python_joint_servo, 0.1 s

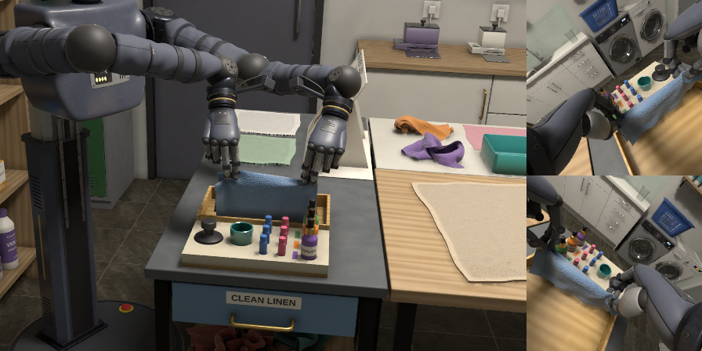R joints 103 11 -108 94 72 -97 134, 555 -44 137, 6 5 -100, 62 -79 0, 1, tips 13 40 123, 24 57 125, 6 57 125, -10 43 56, -22 41 51. L joints 76 3 -35 30 70 -82 -48, 701 45 138, -12 -10 -99, -41 91 -4, 0, tips 20 -44 123, 24 -58 126, 6 -55 124, -10 -43 56, -22 -41 51. Torso joints 704. Base. Camera 1423 -1101 689, -55 74 -38, 79 61 4
right.servo_j([1.794, 0.194, -1.881, 1.633, 1.262, -1.691, 2.346])
right.gripper.move(0.001)
right.move_thumb(0.013, 0.040, 0.123)
right.move_index(0.024, 0.057, 0.125)
right.move_middle(0.006, 0.057, 0.125)
right.move_ring(-0.010, 0.043, 0.056)
right.move_little(-0.022, 0.041, 0.051)
left.servo_j([1.332, 0.046, -0.602, 0.519, 1.220, -1.424, -0.840])
left.gripper.move(0.000)
left.move_thumb(0.020, -0.044, 0.123)
left.move_index(0.024, -0.058, 0.126)
left.move_middle(0.006, -0.055, 0.124)
left.move_ring(-0.010, -0.043, 0.056)
left.move_little(-0.022, -0.041, 0.051)
torso.move(0.704)
base.move(0.000, 0.000, 0.000)

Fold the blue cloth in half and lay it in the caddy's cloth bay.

right.servo_j([1.794, 0.193, -1.881, 1.632, 1.261, -1.691, 2.347])
right.gripper.move(0.000)
right.move_thumb(0.018, 0.057, 0.116)
right.move_index(0.022, 0.047, 0.122)
right.move_middle(0.006, 0.047, 0.120)
right.move_ring(-0.010, 0.044, 0.055)
right.move_little(-0.021, 0.040, 0.052)
left.servo_j([1.324, 0.050, -0.598, 0.530, 1.224, -1.420, -0.841])
left.move_thumb(0.018, -0.059, 0.116)
left.move_index(0.022, -0.048, 0.122)
left.move_middle(0.005, -0.048, 0.120)
left.move_ring(-0.010, -0.042, 0.056)
